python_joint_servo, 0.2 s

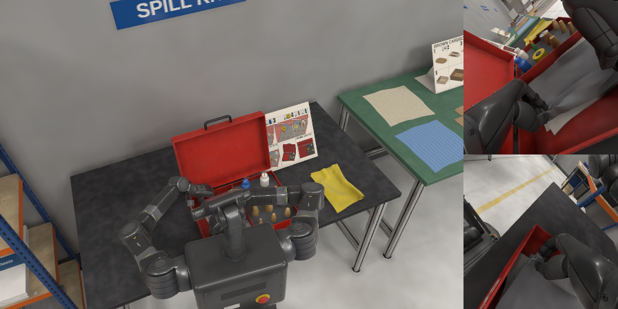R joints 63 34 -84 110 78 -58 -26, 337 -14 41, 1 -7 -100, -12 99 -7, 2, tips 16 44 123, 23 64 124, 6 58 125, -10 43 56, -22 42 51. L joints 63 21 -71 71 91 -58 -46, 519 2 41, 1 -6 -100, -12 99 -6, 3, tips 15 -29 124, 23 -47 125, 3 -46 125, -10 -43 56, -22 -42 51. Torso joints 329. Base. Camera -583 111 1484, 69 -15 -71, -26 -96 -5
right.servo_j([1.096, 0.593, -1.461, 1.921, 1.369, -1.017, -0.457])
right.gripper.move(0.002)
right.move_thumb(0.016, 0.044, 0.123)
right.move_index(0.023, 0.064, 0.124)
right.move_middle(0.006, 0.058, 0.125)
right.move_ring(-0.010, 0.043, 0.056)
right.move_little(-0.022, 0.042, 0.051)
left.servo_j([1.095, 0.366, -1.237, 1.232, 1.580, -1.005, -0.804])
left.gripper.move(0.003)
left.move_thumb(0.015, -0.029, 0.124)
left.move_index(0.023, -0.047, 0.125)
left.move_middle(0.003, -0.046, 0.125)
left.move_ring(-0.010, -0.043, 0.056)
left.move_little(-0.022, -0.042, 0.051)
torso.move(0.329)
base.move(0.000, 0.000, 0.000)

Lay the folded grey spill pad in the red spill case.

right.gripper.move(0.011)
right.move_thumb(0.015, 0.032, 0.124)
right.move_index(0.024, 0.063, 0.125)
right.move_middle(0.006, 0.063, 0.125)
right.move_ring(-0.010, 0.039, 0.063)
right.move_little(-0.021, 0.040, 0.058)
left.gripper.move(0.010)
left.move_thumb(0.015, -0.031, 0.124)
left.move_index(0.024, -0.062, 0.126)
left.move_middle(0.006, -0.062, 0.125)
left.move_ring(-0.010, -0.041, 0.064)
left.move_little(-0.021, -0.040, 0.058)
